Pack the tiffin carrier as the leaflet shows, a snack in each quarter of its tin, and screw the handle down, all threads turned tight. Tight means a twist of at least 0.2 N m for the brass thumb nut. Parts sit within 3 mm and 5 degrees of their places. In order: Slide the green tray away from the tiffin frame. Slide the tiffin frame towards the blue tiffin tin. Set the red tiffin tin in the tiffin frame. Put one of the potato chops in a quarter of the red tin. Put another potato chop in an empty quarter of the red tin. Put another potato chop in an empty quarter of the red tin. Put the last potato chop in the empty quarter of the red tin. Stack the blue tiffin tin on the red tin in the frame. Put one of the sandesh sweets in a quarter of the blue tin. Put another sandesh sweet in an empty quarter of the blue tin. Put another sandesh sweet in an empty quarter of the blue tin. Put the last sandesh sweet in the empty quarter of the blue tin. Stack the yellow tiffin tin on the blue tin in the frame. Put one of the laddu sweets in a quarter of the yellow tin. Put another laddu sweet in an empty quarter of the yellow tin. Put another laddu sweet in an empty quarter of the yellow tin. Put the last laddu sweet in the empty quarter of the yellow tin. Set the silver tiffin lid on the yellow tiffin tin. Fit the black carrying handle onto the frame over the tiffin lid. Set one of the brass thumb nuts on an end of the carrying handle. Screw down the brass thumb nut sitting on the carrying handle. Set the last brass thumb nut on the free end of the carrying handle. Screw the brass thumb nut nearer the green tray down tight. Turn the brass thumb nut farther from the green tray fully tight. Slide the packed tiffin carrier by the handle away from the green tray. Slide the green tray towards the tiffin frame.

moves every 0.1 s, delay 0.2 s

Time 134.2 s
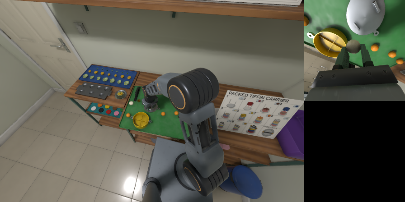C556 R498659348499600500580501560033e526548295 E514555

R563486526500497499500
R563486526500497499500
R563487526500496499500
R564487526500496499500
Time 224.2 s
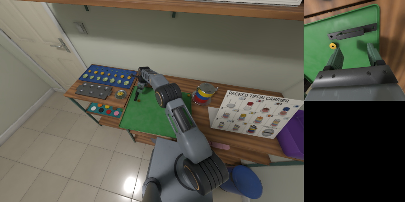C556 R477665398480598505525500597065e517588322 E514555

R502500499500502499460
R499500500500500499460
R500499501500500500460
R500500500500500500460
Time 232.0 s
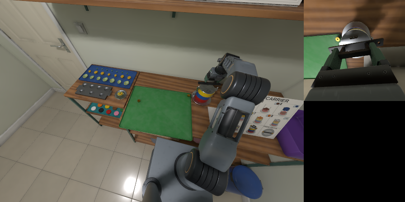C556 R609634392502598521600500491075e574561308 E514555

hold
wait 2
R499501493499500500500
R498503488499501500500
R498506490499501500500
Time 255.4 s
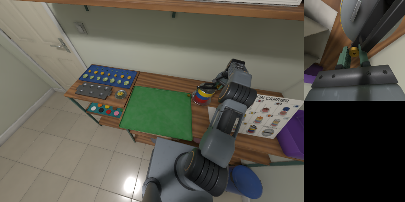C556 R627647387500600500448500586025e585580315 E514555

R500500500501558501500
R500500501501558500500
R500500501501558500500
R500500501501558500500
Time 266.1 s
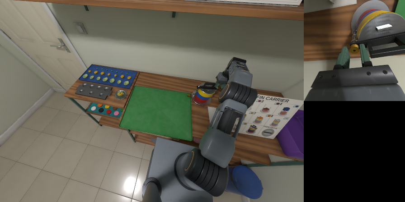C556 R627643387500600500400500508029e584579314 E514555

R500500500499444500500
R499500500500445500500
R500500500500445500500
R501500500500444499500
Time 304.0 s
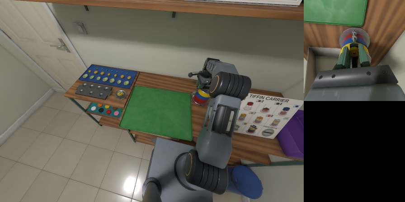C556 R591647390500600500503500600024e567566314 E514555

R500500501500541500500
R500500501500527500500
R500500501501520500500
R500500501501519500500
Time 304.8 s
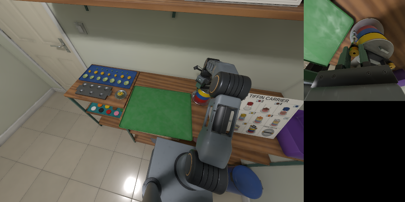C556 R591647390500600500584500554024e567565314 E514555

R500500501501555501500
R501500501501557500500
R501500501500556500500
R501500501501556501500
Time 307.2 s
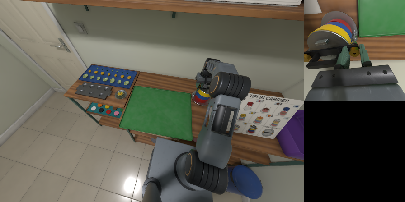C556 R591647390500600500400500509033e567566314 E514555

hold
hold
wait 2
R500490500500496500500
R500481500500488500500
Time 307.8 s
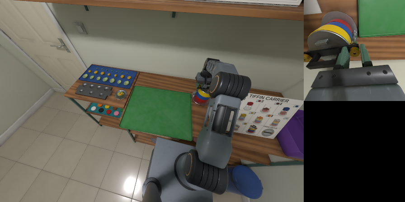C556 R591647390500600500400500508030e567566314 E514555

R500484500500471500500
R500495500500455500500
R500500500500446500500
R500500500500444499500
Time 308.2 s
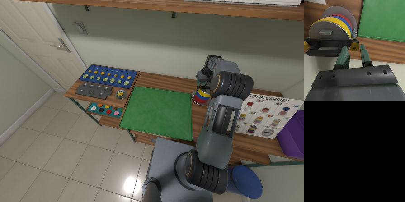C556 R591642390500600500402500479030e567564313 E514555

R500500500500444499500
R500500500500444500500
R500500500499445500500
R500500500499445499500
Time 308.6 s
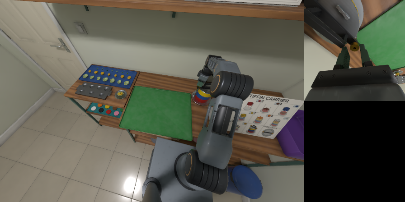C556 R591642390500600500449500414030e567564313 E514555

R500500500500444499500
R500500500500444500500
R501500500500445500500
R500500500499445500500
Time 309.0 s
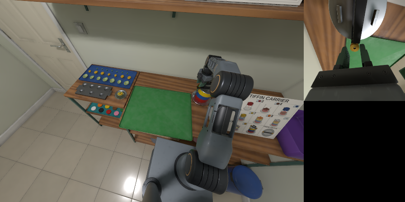C556 R591642390500600500528500404030e567564313 E514555

R500500500499445499500
R500500500500444499500
R500500500500444500500
R500500500500444500500
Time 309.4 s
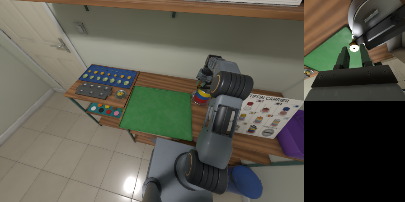C556 R591642390500600500589500454030e567564313 E514555

R500500500500445499500
R500500500500445499500
R500500500499444499500
R500500500499444500500
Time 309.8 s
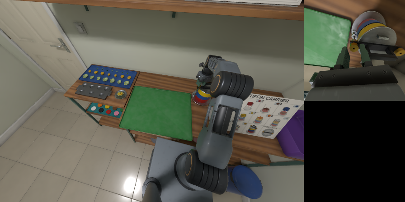C556 R591642390500600500594500533030e567564313 E514555

R500500500499444500500
R500500500500444500500
R500500500500444499500
R500500500500445499500
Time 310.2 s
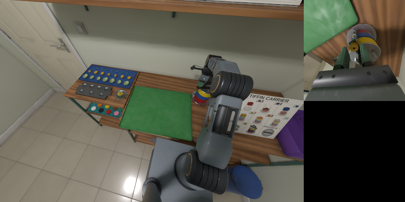C556 R591642390500600500539500592030e567564313 E514555

R500500500500445500500
R500501500500448500500
R500508500500467500500
R500515500500488500488
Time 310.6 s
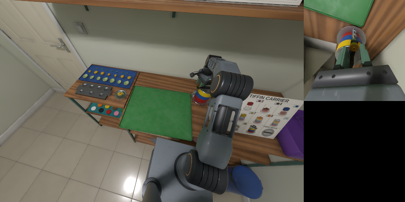C556 R591642390500600500461500592030e567564313 E514555

R500514500
R500507500
R500502499
hold
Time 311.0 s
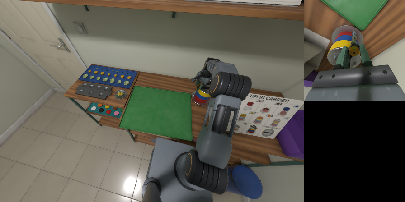C556 R591647390500600500443500582030e567565314 E514555

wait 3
R500500500500500500492
hold
hold
R500500500500523500500
R500500500500546500500
R500500500500555500500
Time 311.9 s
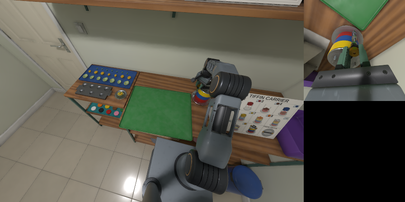C556 R591647390500600500443500582025e567565314 E514555

R500500500500556501500
R500500500500557501500
R500500500501557500500
R500500501501556500500
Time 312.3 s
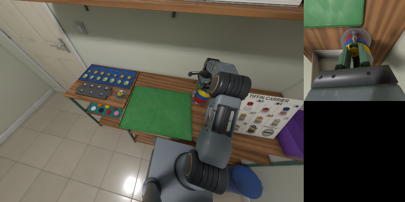C556 R591647390500600500513500599025e567566314 E514555

R500500501501556500500
R500500501501557501500
R500500501501557501500
R500500501501556500500
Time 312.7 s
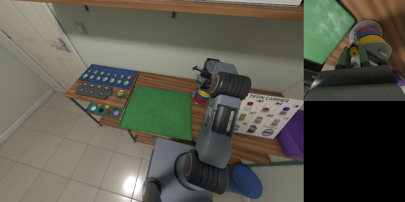C556 R591647390500600500582500557025e567566314 E514555

R501500501500556500500
R501500501500556501500
R501500501501557501500
R501501501501557500500
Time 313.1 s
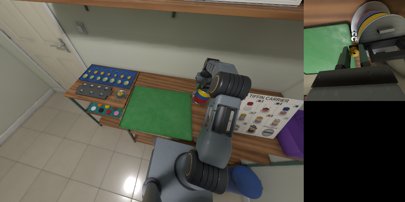C556 R591647390500600500598500478025e567566314 E514555

R501501501501557500500
R501501501501556500500
R501501501501556500500
R501501501501556501500
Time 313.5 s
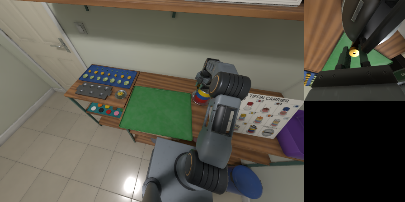C556 R591647390500600500549500413025e567566314 E514555

R501501501501557501500
R501501500501557500500
R501501500501556500500
R501501500501557500500
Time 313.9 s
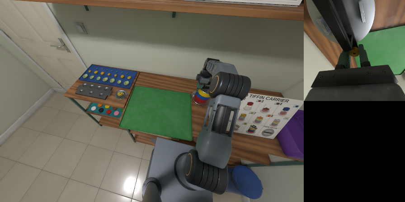C556 R591647390500600499469499405025e567566314 E514555

R501501500501557500500
R501501500500557500500
R501501500500552500510
R501501500500533500505
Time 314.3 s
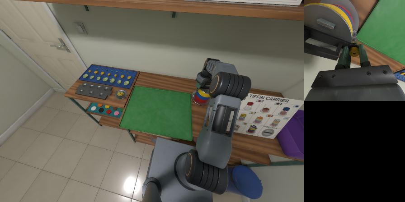C556 R591647390500600500409500459025e567566314 E514555

R501501500500513500500
hold
hold
R500500500
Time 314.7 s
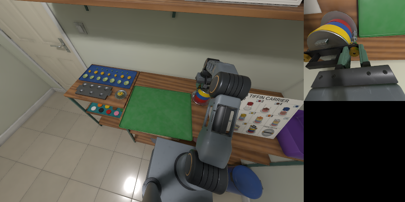C556 R591647390500600500400500508025e567566314 E514555

hold
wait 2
R500489500500496500500
R500480500500488500500
R500483500500471500500
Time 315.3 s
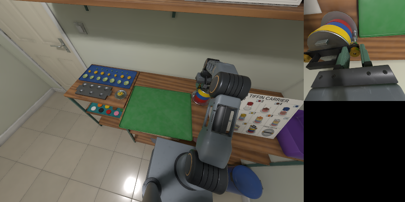C556 R591648390500600500400500508030e567566314 E514555

R500495500500455500500
R500500500500446500500
R500500500500444499500
R500499500500444499500
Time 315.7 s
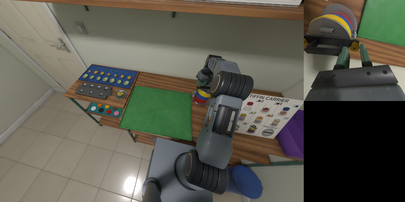C556 R591642390500600500405500469030e567564313 E514555

R500500500499444500500
R500500500499444500500
R500500500500445500500
R500500500500445500500
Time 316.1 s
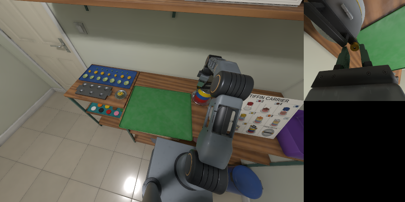C556 R591642390500600500458500409030e567564313 E514555

R500500500500445499500
R500500500500444499500
R500500500500444499500
R500500500499445500500
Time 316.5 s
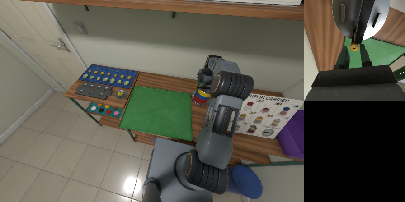C556 R591642390500600500537500407030e567564313 E514555

R500500500499445500500
R500500500500444500500
R500500500500444499500
R500500500500444499500
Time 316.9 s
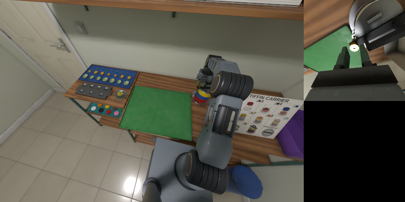C556 R591642390500600500593500463030e567564313 E514555

R500500500500444499500
R500500500499445500500
R500500500499445500500
R500500500500444499500
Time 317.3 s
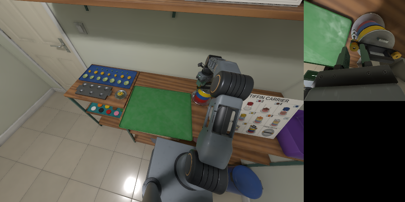C556 R591642390500600500590500544030e567564313 E514555

R500500500500444499500
R500500500500445500500
R500500500500444500500
R500500500500444499500
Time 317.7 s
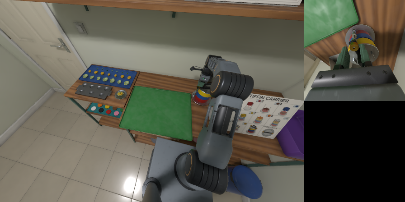C556 R591642390500600500530500595030e567564313 E514555

R500501500500448499500
R500509500499467500500
R500516500500488500483
R500514500
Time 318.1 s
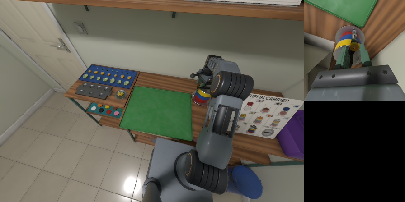C556 R591642390500600500452500588030e567564313 E514555

R500507500500500500500
hold
R500501500
hold
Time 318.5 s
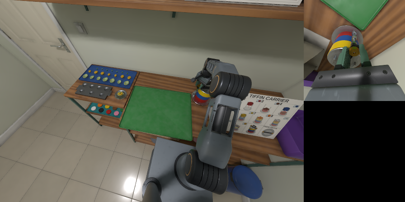C556 R591647390500600500443500582025e567566314 E514555

hold
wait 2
R500501500500523500500
R500501500500547500500
R500501500500556500500
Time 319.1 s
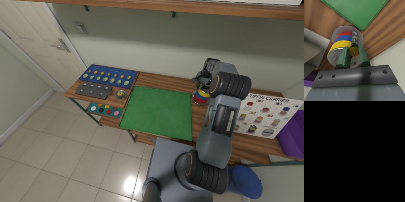C556 R591647390500600500446500584025e567566314 E514555

R500501500501557501500
R500501500501557501500
R500501500501557501500
R500501501500557500500
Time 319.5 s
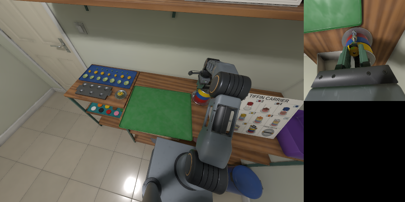C556 R591647390500600500524500597025e567566314 E514555

R500501501500557500500
R500501501501556500500
R500501501501556501500
R500501501501556501500
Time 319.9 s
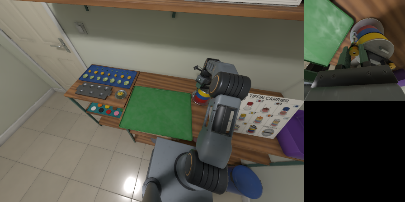C556 R591647390500600500588500548025e567566314 E514555

R501501501500557501500
R501501501500556501500
R501501501501556500500
R501501501501556500500
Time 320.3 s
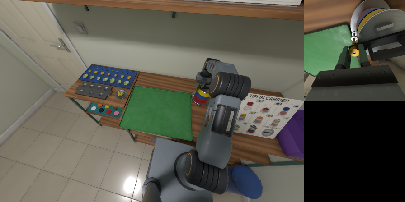C556 R591647390500600499595500467025e567566314 E514555

R501501501501557500500
R501501501501557501500
R501501501501557501500
R501501501501556500500
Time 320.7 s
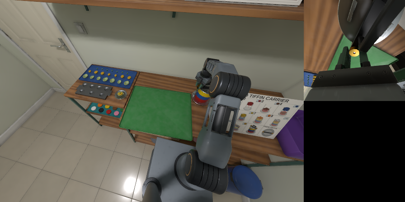C556 R591647390500600499540499408025e567566314 E514555

R501501501501556500500
R501501500501557500500
R501501500501555500500
R500500500500490500500
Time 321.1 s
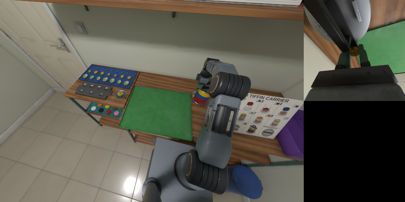C556 R591647390500600499460499408025e567566314 E514555

hold
hold
hold
hold
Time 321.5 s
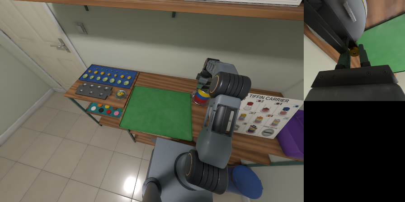C556 R591647390500600500458500409025e567566314 E514555

R500500500500522500500
R500500500500543500500
R500500500500549500500
R500500500500544500500
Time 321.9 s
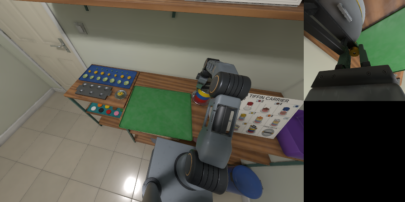C556 R591647390500600499440500420025e567566314 E514555

R500500500500536500500
R500500500500527500500
R500500500500516500500
hold
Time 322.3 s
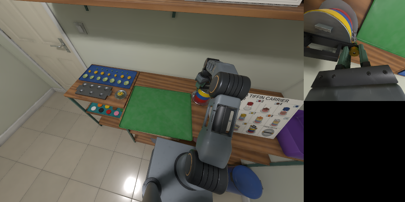C556 R591647390500600499406500466025e567566314 E514555

hold
R500500500500501500510
R500500500500501500504
R500499500
R500491500
R500481500
